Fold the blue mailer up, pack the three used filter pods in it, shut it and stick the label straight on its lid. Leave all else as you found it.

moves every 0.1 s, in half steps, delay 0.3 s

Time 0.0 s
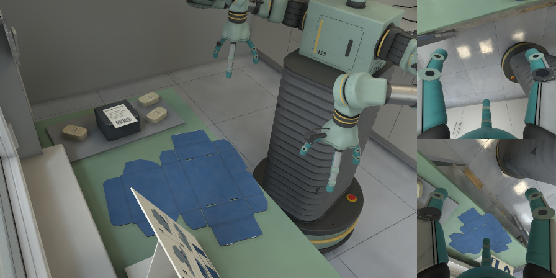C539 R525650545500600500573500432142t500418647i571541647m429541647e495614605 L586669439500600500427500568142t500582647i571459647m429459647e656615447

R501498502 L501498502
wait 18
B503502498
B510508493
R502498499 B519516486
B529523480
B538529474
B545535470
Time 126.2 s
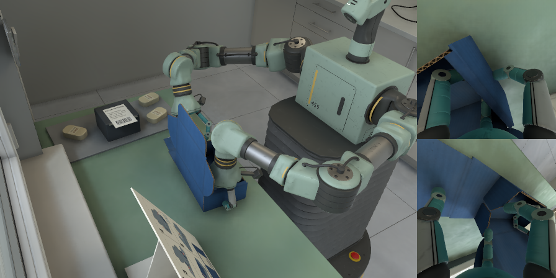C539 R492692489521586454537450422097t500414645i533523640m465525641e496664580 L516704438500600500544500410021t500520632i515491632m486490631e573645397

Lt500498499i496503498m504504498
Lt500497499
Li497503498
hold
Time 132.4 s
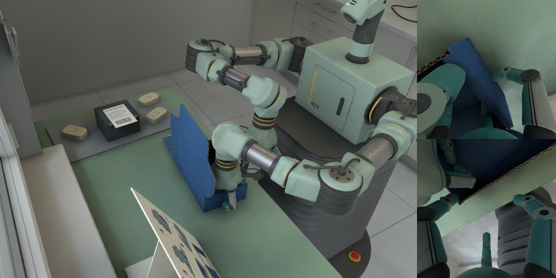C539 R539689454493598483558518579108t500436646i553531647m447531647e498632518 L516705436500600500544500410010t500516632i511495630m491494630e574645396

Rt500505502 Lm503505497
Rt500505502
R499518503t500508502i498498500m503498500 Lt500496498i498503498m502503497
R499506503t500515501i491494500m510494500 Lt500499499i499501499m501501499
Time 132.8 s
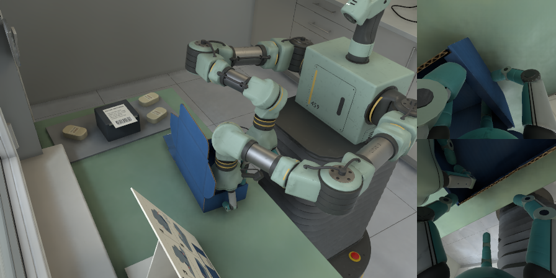C539 R539690454492598482558519579108t500436645i553531647m447531647e498633518 L516705436500600500544500410010t500516632i510495631m491494630e574646396

R497494504t500514501m510494500 Lt500501500i501500500m499500500
R497480511i490494500m510494500 Lt500502500i502499500m498499500
R498468522t500512501i490494498m510494497 Lt500503500i504498500m496498500
R491456543i490494494m510494493 Lt500504500i504498500m495498500
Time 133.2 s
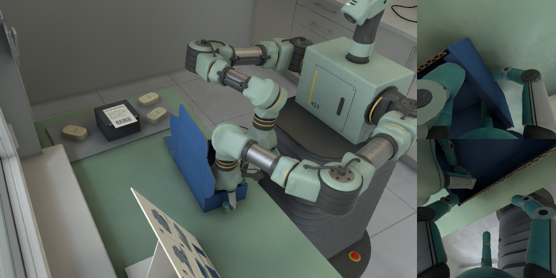C539 R538690454492598482558519579099t500438646i548528647m452528647e498633518 L516705436500600500544500410010t500517632i510495631m491494630e574646396

R483450559t500506500i490494490m510494490 Lt500510500i511494501m487493501
R477450571t500508497i489494488m511494489 Lt500507500i509494501m489494502
R475454572t500512491i490494491m510494492 L500496504t500504500i507495501
R482466555t500512489i497498495m504498496 Lt500500501
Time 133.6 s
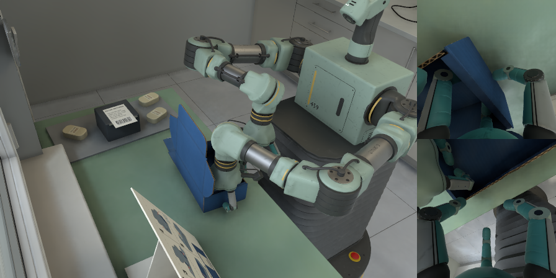C539 R538687456494599486559515580074t500450647i537522645m463521644e498630520 L516705436500600500544500410017t500520632i513493631m488493630e574645396

Rt500512489i498498498m502498498 L498498505
R497490515t500510494i498499500m502499500 Lm499500501
R500496504500500500500t500506500i496498499m504498499
Ri488493494m512493494
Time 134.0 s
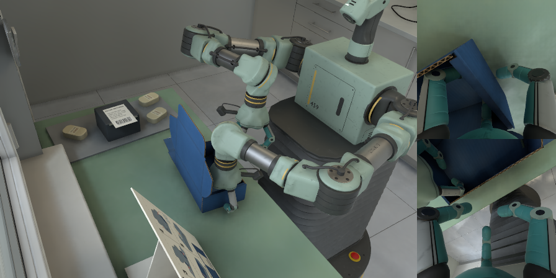C539 R534679467495599486559514580047t500465637i526515633m475515633e495626531 L516705437500600500544500410036t500527632i522487632m478487632e574645397

Rt500495502i499500500m501500500
Rt500499497m498501501
Rt500503497i504502503
Rt500504497i502501501
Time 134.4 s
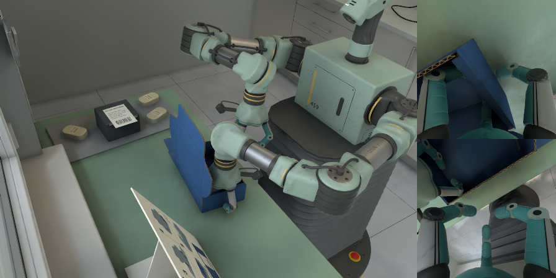C539 R533679468495599486559514580032t500472636i519511630m481511630e495625532 L516705437500600500544500410036t500526633i522487632m477487633e573645397

Rt500502499
hold
hold
L504496500
L506496499
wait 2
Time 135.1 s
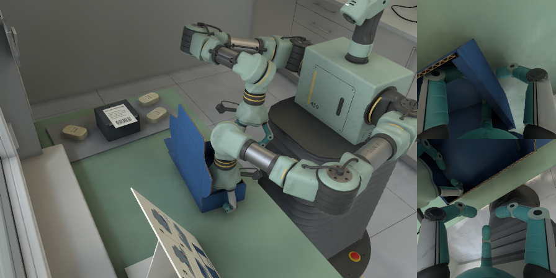C539 R533679468495599486559514580037t500473632i523513632m477513632e495625533 L516705437500600500544500410036t500526633i522487632m477487633e573645397

hold
hold
R477496530499532494500 L504470503
R453496561499564485500 L507440505
R430496587499590480500 L508410507
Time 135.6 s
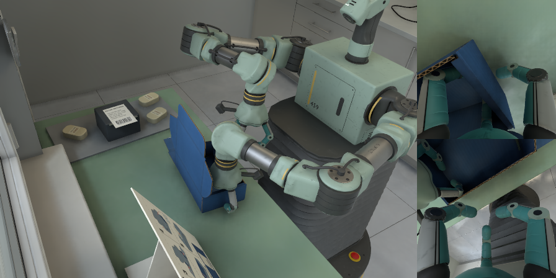C539 R533679468495599486559514580037t500473632i523513632m477513632e495625532 L516705437500600500544500410036t500526633i522487632m477487633e574645396

R423496597499602478500 L506398511500502500500
R421496598499604478500 L503400514500516500500
R421496598501606477500 L499410519500534500500
R420498597504606478500 L492436524500560500500
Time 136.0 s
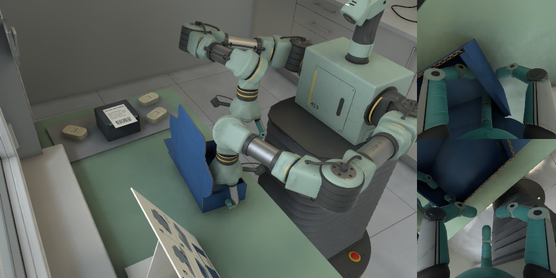C539 R529679473497599486573512567037t500473632i523513632m477513632e492628542 L517700437500600500544500410036t500526633i522487632m477487633e574641396

R418504593505606479500 L488462529500582500500
R416512585506606481500 L487482532500594500500
R414524577506606481500 L486490533500602500500
R413538566507606483500 L486494533500604500500
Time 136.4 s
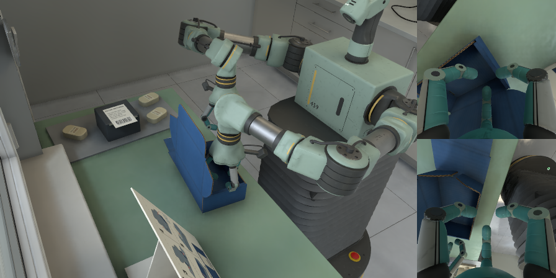C539 R515678490502599486599499511037t500473632i523513632m477513632e491634563 L516684440500600500531500405037t500526633i522487632m477487633e574631399

R410550557508606485500 L486500530500600500500
R406560550507606487500 L488520524501582502500
R410568543507602487500 L490546515501560502500
R431578532506580490500 L490570507501536502500
